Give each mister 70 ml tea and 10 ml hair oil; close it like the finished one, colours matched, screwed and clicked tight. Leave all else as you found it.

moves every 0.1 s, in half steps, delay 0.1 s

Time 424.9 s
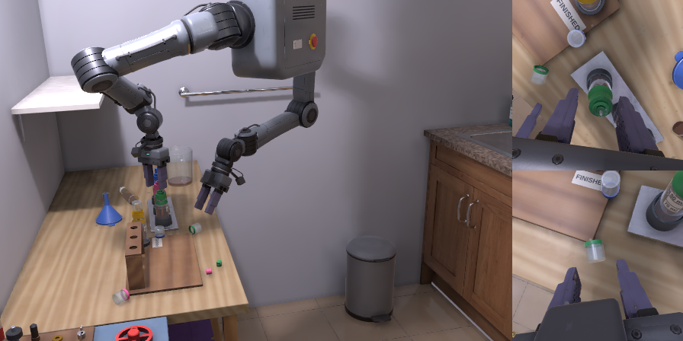C517 R446653649458583463434500575046e534592731 L410634649500600500412500548046e393530586

L512554429500450500500
L509552458500470500500
L503546485
L499526498
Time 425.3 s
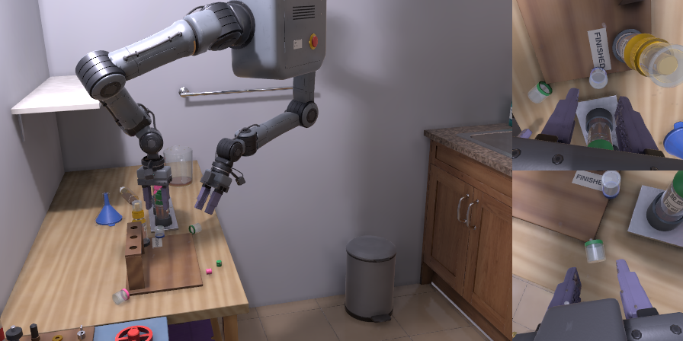C517 R446653649458583463434500575046e534592731 L413645634500600500401500514046e400532574

L500508500
L501500502500500500500
hold
hold
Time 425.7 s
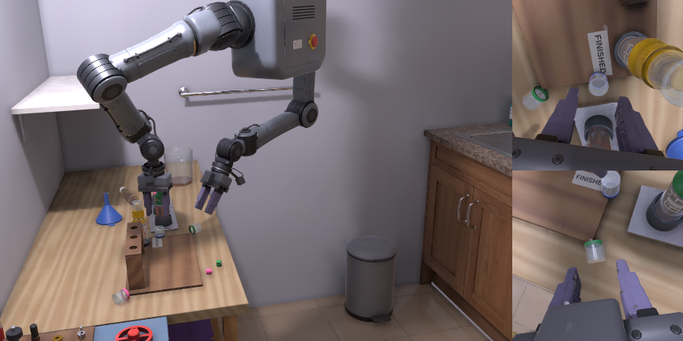C517 R446653649458583463434500575046e534592731 L413649634500600500401500514046e400534575

hold
hold
L498500501
hold
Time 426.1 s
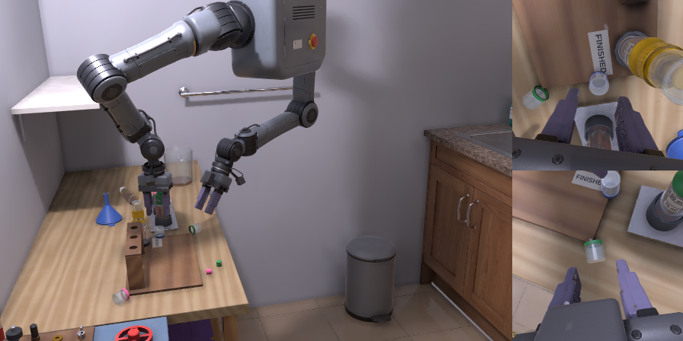C517 R446653649458583463434500575046e534592731 L413649634500600500401500514046e400534575

L498498501
hold
L500500500
hold
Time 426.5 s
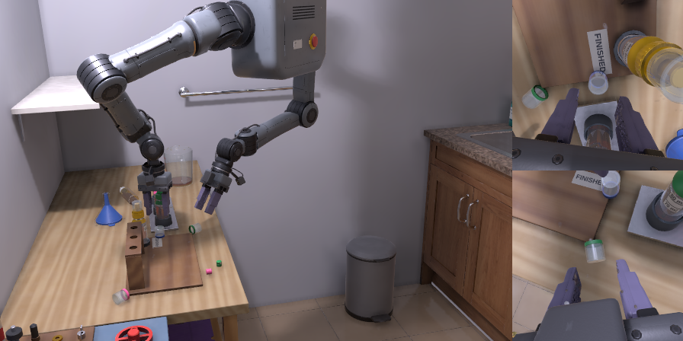C517 R446653649458583463434500575046e534592731 L413648634500600500401500514046e400533575

hold
hold
hold
hold
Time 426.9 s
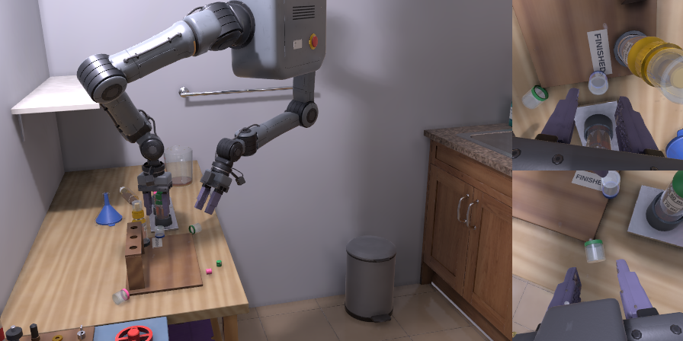C517 R446653649458583463434500575046e534592731 L413649634500600500401500514046e400533575

L500504500
L499520498
L498540497
L498552497
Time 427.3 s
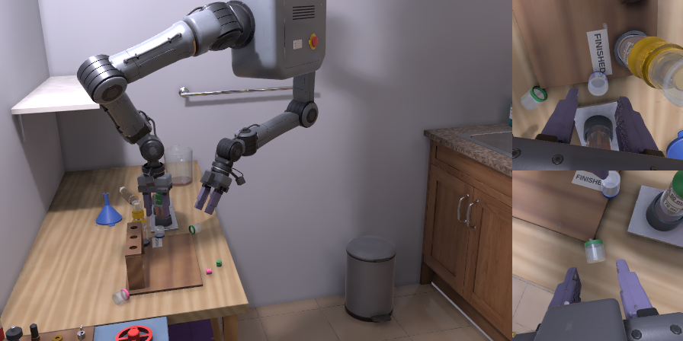C517 R446653649458583463434500575046e534592731 L413652634500600500401500514046e400536576

L498556497
L499550498
L500538500
L500520500
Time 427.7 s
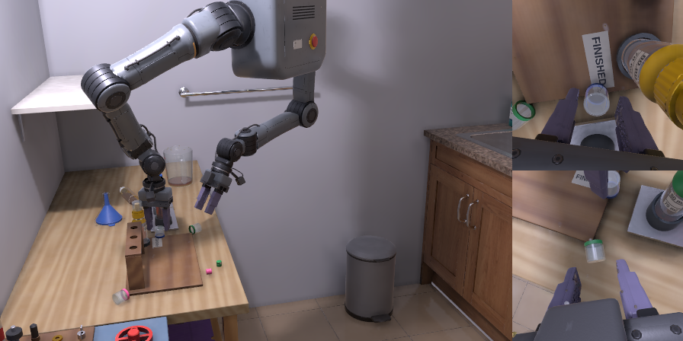C517 R446653649458583463434500575046e534592731 L412663633500600500401500514046e401541579

L500506500
hold
L500500500500500500460
L500500500500500500460
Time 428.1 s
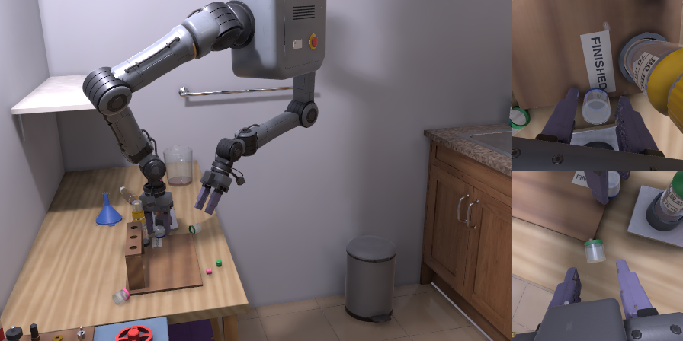C517 R446653649458583463434500575046e534592731 L412665633500600500401500514046e401542580

L500500500500500500460
L500500500500500500460
hold
hold
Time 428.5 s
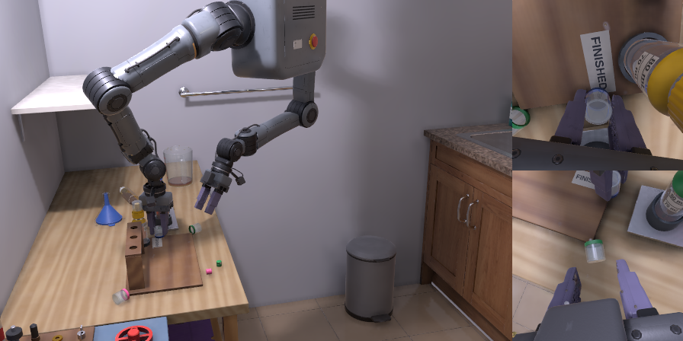C517 R446653649458583463434500575046e534592731 L412665633500600500401500514029e401542580

hold
hold
hold
hold
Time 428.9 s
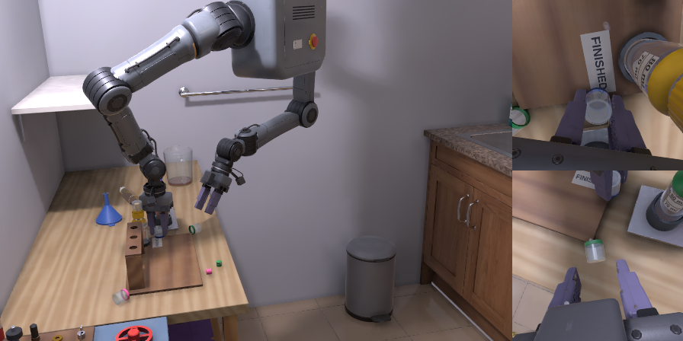C517 R446653649458583463434500575046e534592731 L412665633500600500401500514029e401542580

hold
hold
hold
hold
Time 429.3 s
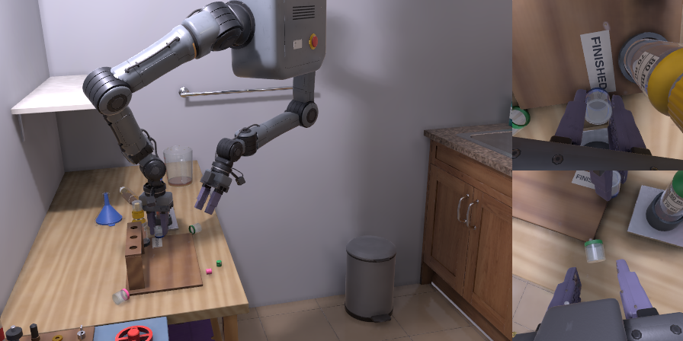C517 R446653649458583463434500575046e534592731 L412665633500600500401500514029e401542580

hold
hold
hold
hold
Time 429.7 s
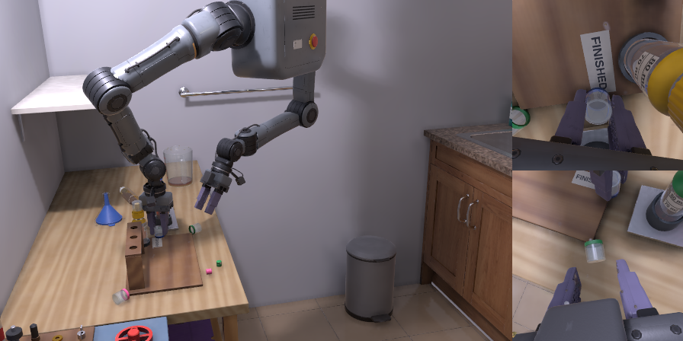C517 R446653649458583463434500575046e534592731 L412665633500600500401500514029e401542580

hold
hold
hold
hold
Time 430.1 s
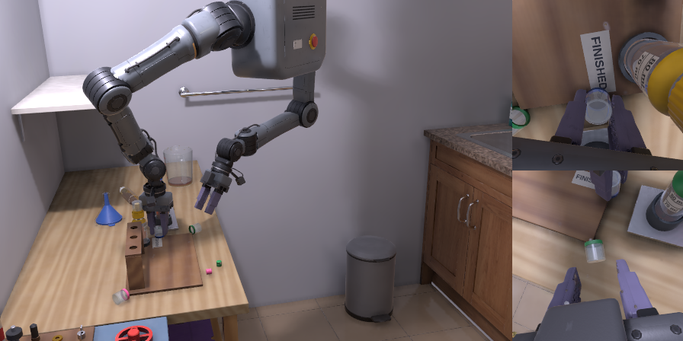C517 R446653649458583463434500575046e534592731 L412665633500600500401500514029e401542580

hold
hold
hold
hold
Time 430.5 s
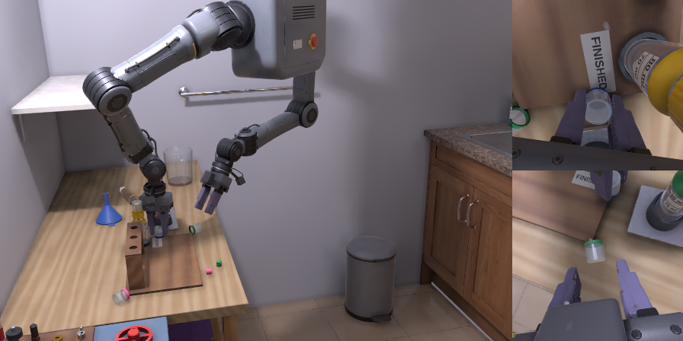C517 R446653649458583463434500575046e534592731 L412665633500600500401500514029e401542580

hold
L499476498
L500450500
L498430508e490464487
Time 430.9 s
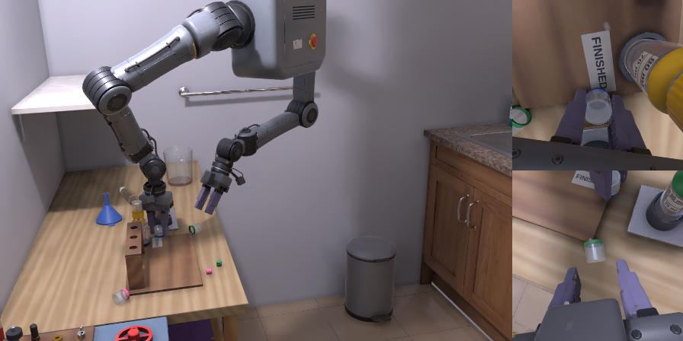C517 R446653649458583463434500575046e534592731 L412661633500600500401500514029e401539577

L494418522500502500500
L493410536
L492410546499504498500
L490412556
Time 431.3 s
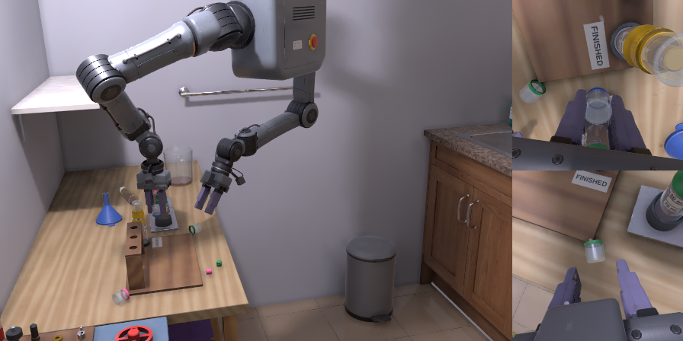C517 R446653649458583463434500575046e534592731 L411643639500600501401500515029e398532577

L488418564498504501500
L486436577498506501500
L485456591499506498500e464494587
L483474599499506498500e467496599
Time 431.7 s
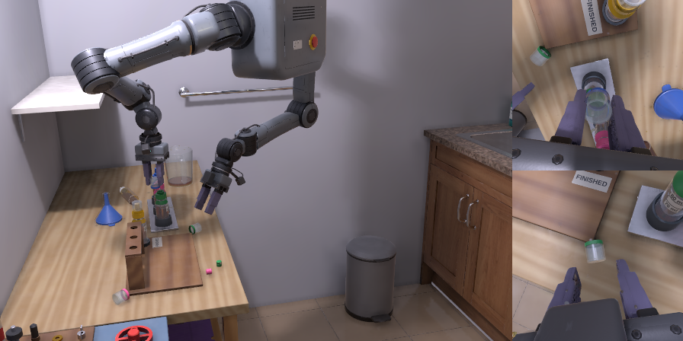C517 R446653649458583463434500575046e534592731 L409627654500600500402500519029e391529591

L480486603500508500500e471488606
L481492605500508500500e477486605
L481494605500506500500e483476608
L483498604500506500500e493482605
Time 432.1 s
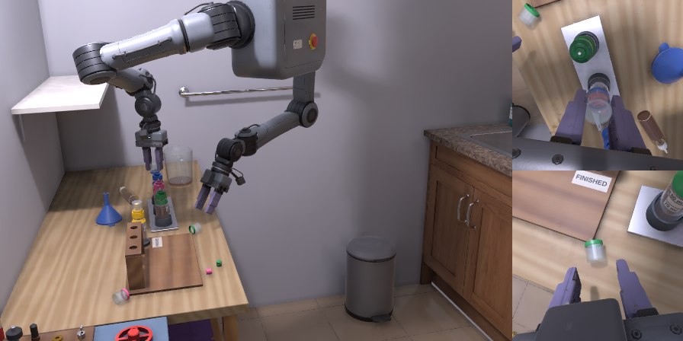C517 R446653649458583463434500575046e534592731 L404623677501600500403501524029e386526615

L481498605501508502500e503494599
L482500602501508502500e511502593
L483504595500506500500e516504585
L488514569502504499500e516508565
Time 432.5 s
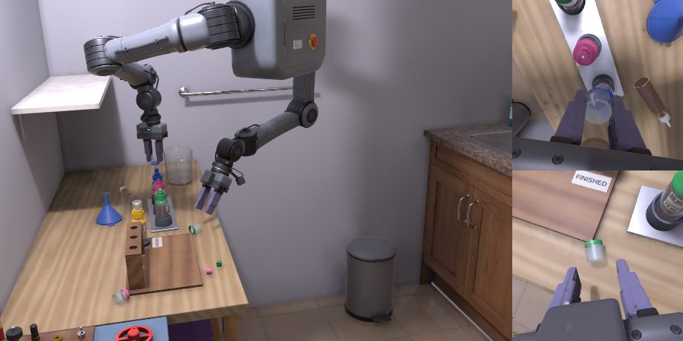C517 R446653649458583463434500575046e534592731 L401623697500600500404500529029e387526632

L495524535
L497518511
hold
hold
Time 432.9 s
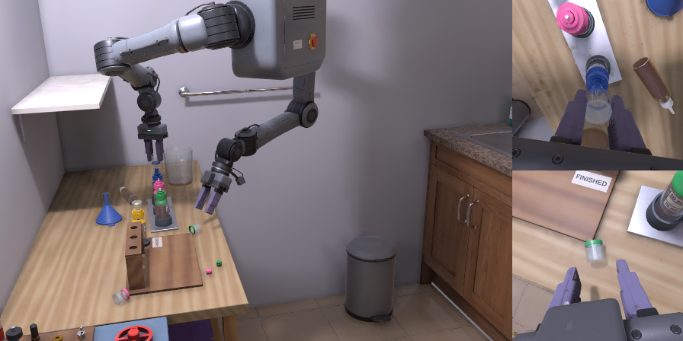C517 R446653649458583463434500575046e534592731 L399627707501600500405501531029e390528641

L499500498
hold
hold
hold
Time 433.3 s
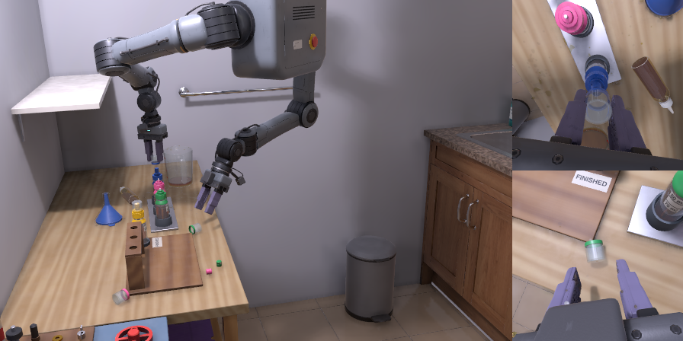C517 R446653649458583463434500575046e534592731 L399627707500600500405500531029e389527641

L502502499
hold
hold
hold
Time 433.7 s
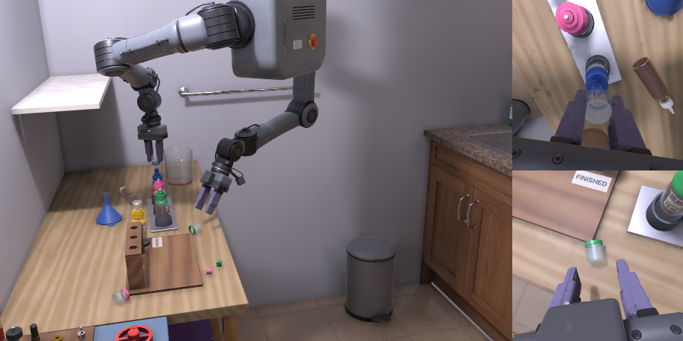C517 R446653649458583463434500575046e534592731 L399627707500600500405500531029e389528641

hold
hold
hold
hold
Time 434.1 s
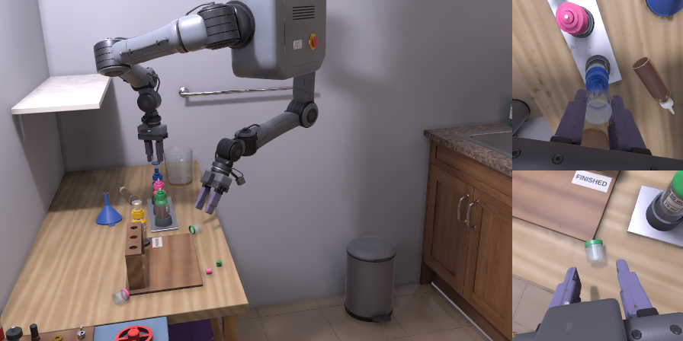C517 R446653649458583463434500575046e534592731 L399627707500600500405500531029e389528641

hold
hold
hold
hold
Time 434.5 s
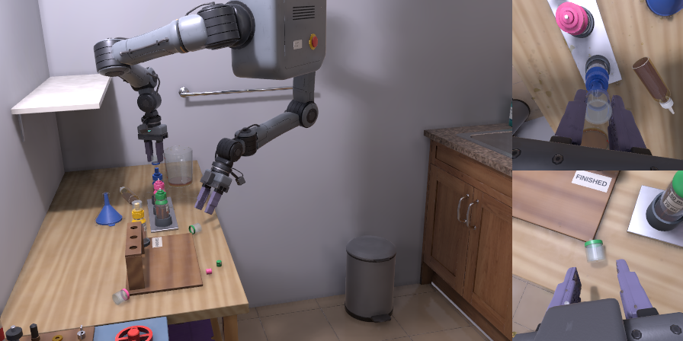C517 R446653649458583463434500575046e534592731 L399627707500600500405500531029e389528641

hold
hold
hold
hold
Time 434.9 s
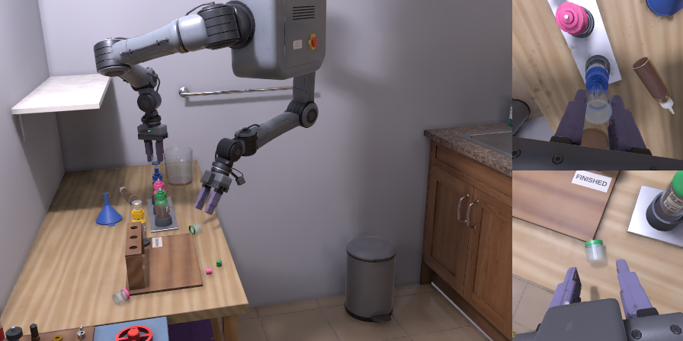C517 R446653649458583463434500575046e534592731 L399627707500600500405500531029e389528641

hold
hold
hold
hold
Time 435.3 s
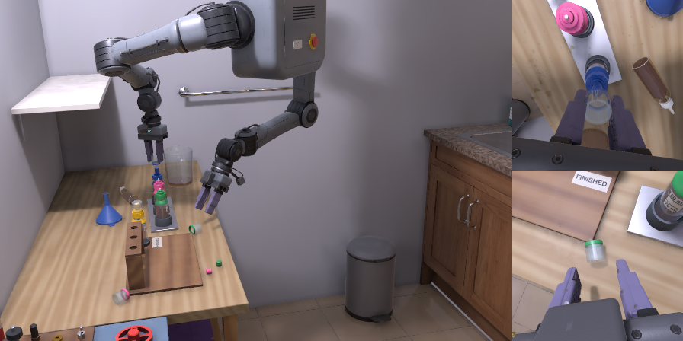C517 R446653649458583463434500575046e534592731 L399627707500600500405500531029e389528641

hold
hold
hold
hold
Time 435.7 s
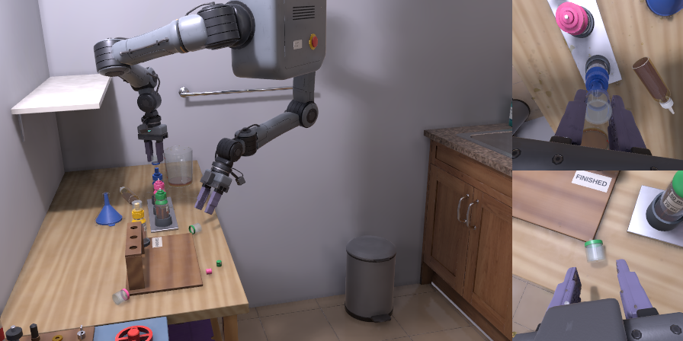C517 R446653649458583463434500575046e534592731 L399627707500600500405500531029e389528641

hold
hold
hold
hold
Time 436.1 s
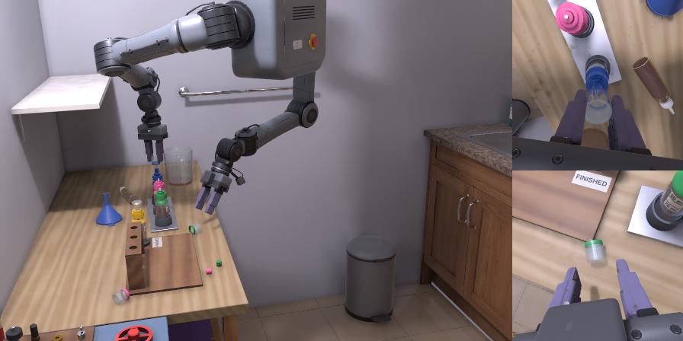C517 R446653649458583463434500575046e534592731 L399627707500600500405500531029e389528641

hold
hold
hold
hold
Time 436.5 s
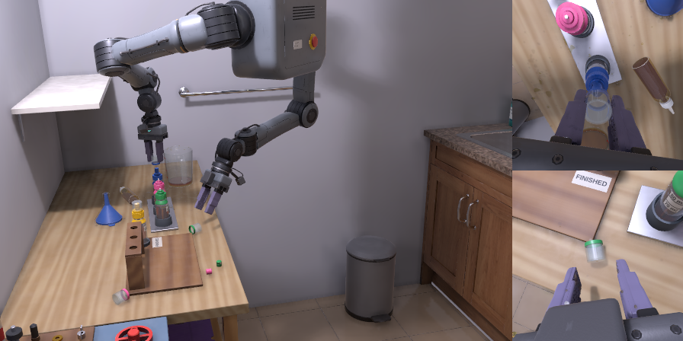C517 R446653649458583463434500575046e534592731 L399627707500600500405500531029e389528641

hold
hold
hold
hold
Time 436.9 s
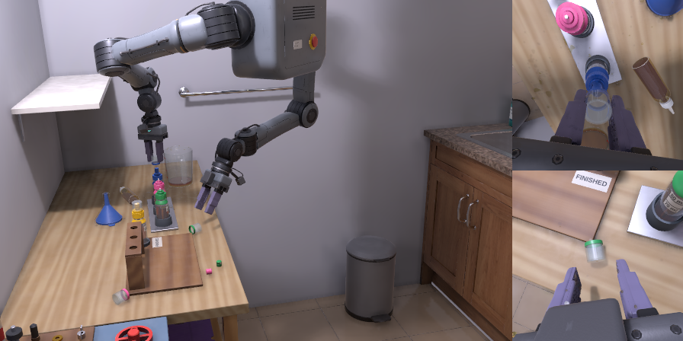C517 R446653649458583463434500575046e534592731 L399627707500600500405500531029e389528641

hold
hold
hold
hold
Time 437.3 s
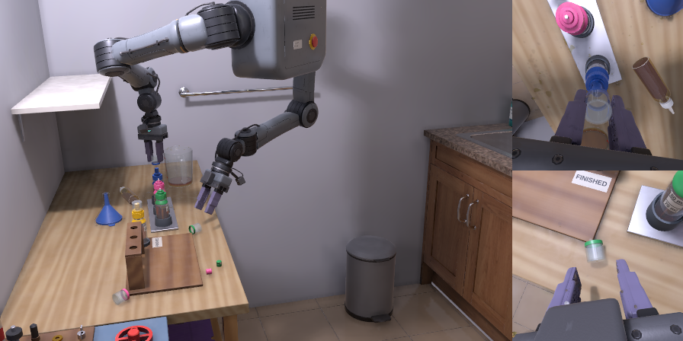C517 R446653649458583463434500575046e534592731 L399627707500600500405500531029e389528641

hold
hold
hold
hold
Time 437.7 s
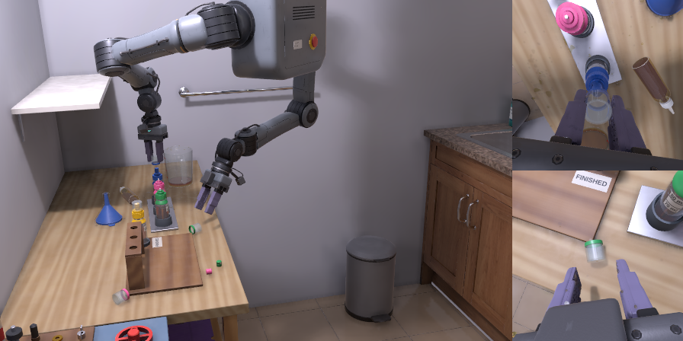C517 R446653649458583463434500575046e534592731 L399627707500600500405500531029e389528641

hold
hold
hold
hold
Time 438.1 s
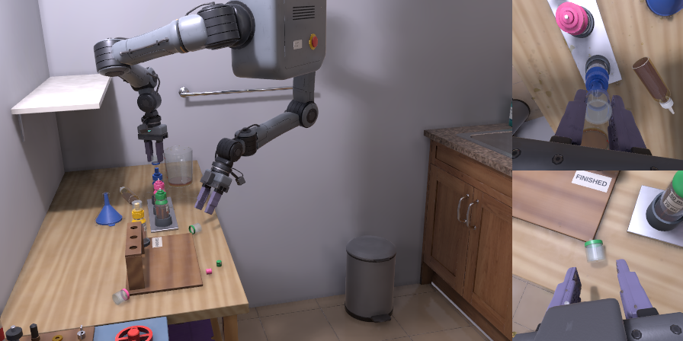C517 R446653649458583463434500575046e534592731 L399627707500600500405500531029e389528641

hold
hold
hold
hold
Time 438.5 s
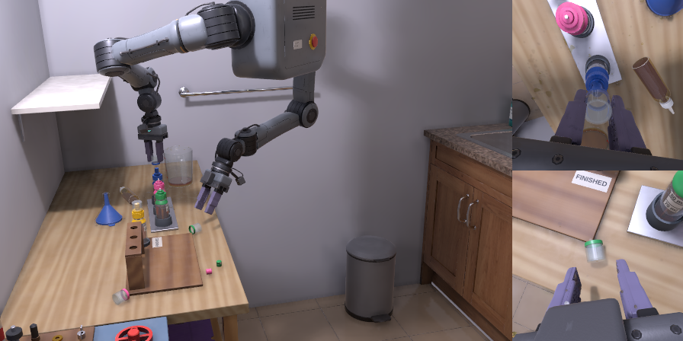C517 R446653649458583463434500575046e534592731 L399627707500600500405500531029e389528641

hold
hold
hold
hold
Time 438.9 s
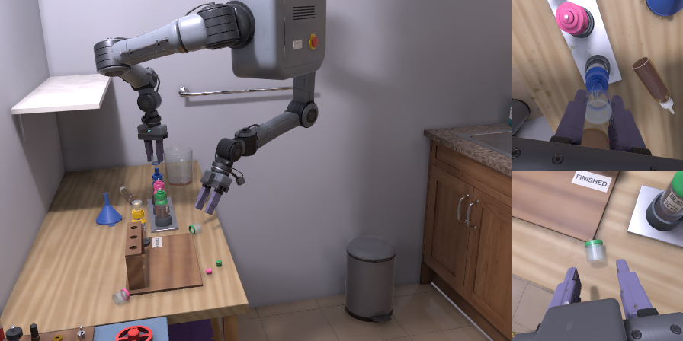C517 R446653649458583463434500575046e534592731 L399627707500600500405500531029e389528641

hold
hold
hold
hold
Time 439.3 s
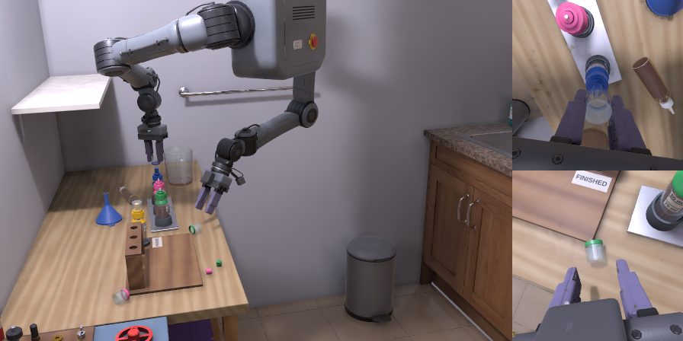C517 R446653649458583463434500575046e534592731 L399627707500600500405500531029e389528641

hold
hold
hold
hold
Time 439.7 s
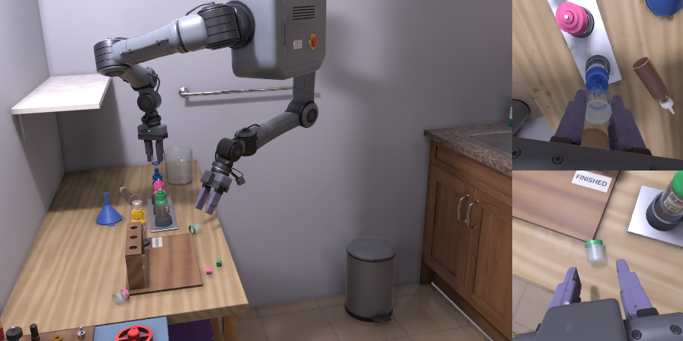C517 R446653649458583463434500575046e534592731 L399627707500600500405500531029e389528641

hold
hold
hold
hold
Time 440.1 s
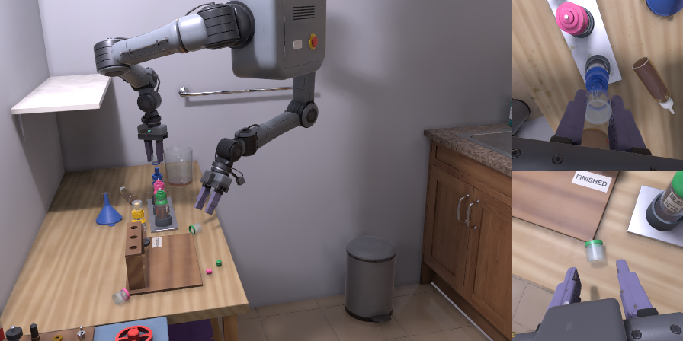C517 R446653649458583463434500575046e534592731 L399627707500600500405500531029e389528641

hold
hold
hold
hold
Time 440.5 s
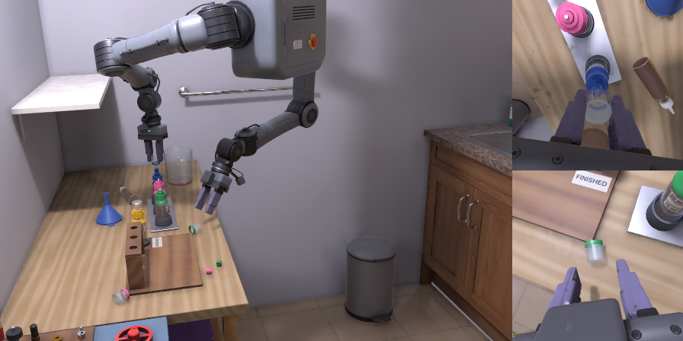C517 R446653649458583463434500575046e534592731 L399627707500600500405500531029e389528641

hold
hold
hold
hold
